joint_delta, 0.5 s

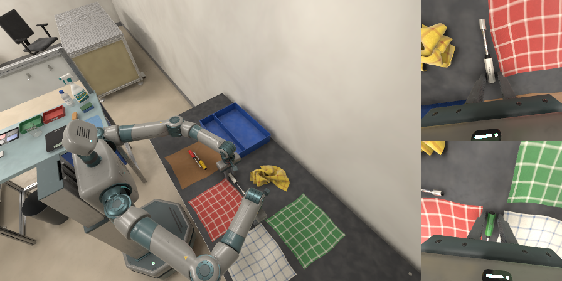R joints 83 67 -86 96 87 -87 -152, 579 -491 14, 0 0 -100, 1 -100 0, 36. L joints 85 -15 -88 55 84 -90 -21, 624 -213 16, 0 0 -100, -100 1 0, 36. Torso joints 621. Base. Camera 322 -797 1150, 23 60 -77, 85 -50 -13

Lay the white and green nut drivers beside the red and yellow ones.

R501499500503496498504464 L501499498503497501504464 B500500500
